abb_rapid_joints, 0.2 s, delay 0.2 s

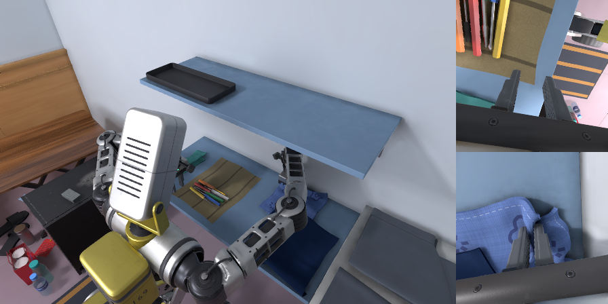R joints 98 15 -102 48 -80 83 -57, 614 -141 23, 10 0 -100, 100 -1 10, 8. L joints 94 61 -78 134 103 -100 -16, 304 207 62, 0 0 -100, -100 1 0, 33. Torso joints 187. Base. Camera -152 -477 873, 59 51 -63, 64 -76 -3
T_ROB_R: MoveAbsJ [98.2,14.8,-102.4,48.3,-80.0,82.9,-56.8], vmax, fine, tool0;
T_ROB_R: g_MoveTo 8.5;
T_ROB_L: MoveAbsJ [94.2,61.1,-77.6,134.3,102.8,-100.2,-16.0], vmax, fine, tool0;
T_ROB_L: g_MoveTo 32.8;
Set_torso [186.8];
Set_base [0.0,0.0,0.0];

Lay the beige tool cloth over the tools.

T_ROB_R: MoveAbsJ [102.1,20.2,-102.5,59.8,-82.4,80.8,-50.7], vmax, fine, tool0;
T_ROB_R: g_MoveTo 6.2;
Set_base [-0.1,0.0,0.0];
